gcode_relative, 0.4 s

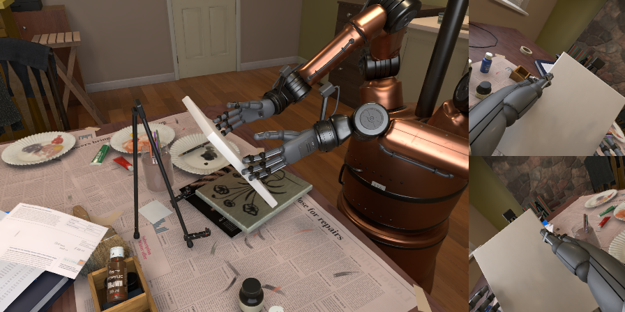R 638 -18 975, 61 77 -15, 75 -63 -18, 31, tips 58 74 73, 27 113 88, 5 121 93, -18 114 89. L 654 73 981, 44 -88 -20, -84 -48 25, 31, tips 57 -74 72, 28 -113 88, 4 -121 94, -18 -114 90. Camera 977 580 1315, -39 -76 -52, -88 47 -1

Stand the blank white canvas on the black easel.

T1 G91 G1 X8.0 Y-15.1 Z5.6 A-0.6 B-3.9 C0.4 S16.0
T2 G91 G1 X6.8 Y-15.8 Z6.6 A-0.6 B-3.9 C0.0 S15.9
T2 M100 (ring) 0.0 -1.2 0.4
